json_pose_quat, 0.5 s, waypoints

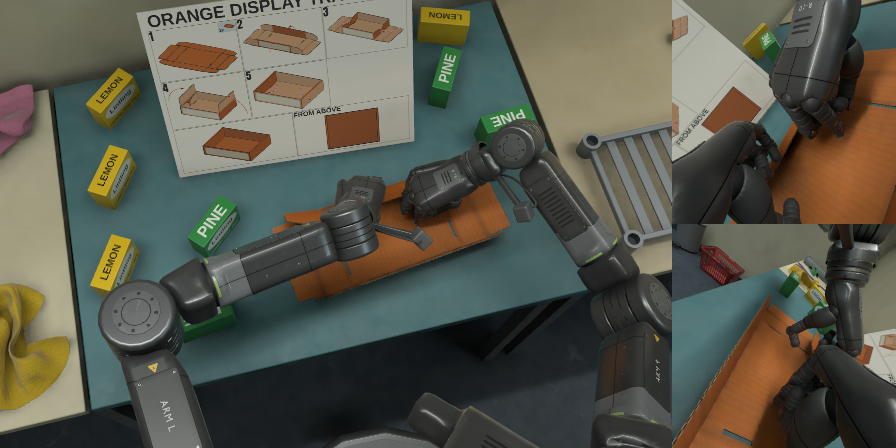R 531 -136 794, -1 19 -98, -9 98 19, 0, tips 21 44 80, 17 49 125, 6 44 75, -10 41 66, -23 39 60. L 543 -48 802, -1 0 -100, -92 39 1, 28, tips 16 -15 109, 17 -72 106, 6 -44 74, -10 -40 66, -21 -39 60. Base. Camera 104 102 1939, 36 -8 -93, -20 -98 1
{"right": {"position": [0.531, -0.136, 0.794], "rotation": [0.000, 0.044, -0.994, -0.097], "gripper": 0.000, "thumb": [0.021, 0.044, 0.080], "index": [0.017, 0.049, 0.125], "middle": [0.006, 0.044, 0.075], "ring": [-0.010, 0.041, 0.066], "little": [-0.023, 0.039, 0.060]}, "left": {"position": [0.543, -0.048, 0.802], "rotation": [0.006, 0.553, -0.833, -0.003], "gripper": 0.028, "thumb": [0.016, -0.015, 0.109], "index": [0.017, -0.072, 0.106], "middle": [0.006, -0.044, 0.074], "ring": [-0.010, -0.040, 0.066], "little": [-0.021, -0.039, 0.060]}, "base": [0.000, 0.000, 0.000]}

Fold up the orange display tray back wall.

{"right": {"position": [0.534, -0.137, 0.773], "rotation": [0.001, 0.040, -0.995, -0.086], "index": [0.013, 0.062, 0.127], "middle": [0.006, 0.043, 0.075]}, "left": {"position": [0.549, -0.036, 0.827], "rotation": [0.004, 0.542, -0.841, 0.002], "gripper": 0.037, "thumb": [0.015, -0.011, 0.114], "index": [0.014, -0.086, 0.117], "ring": [-0.011, -0.041, 0.066], "little": [-0.021, -0.038, 0.060]}}
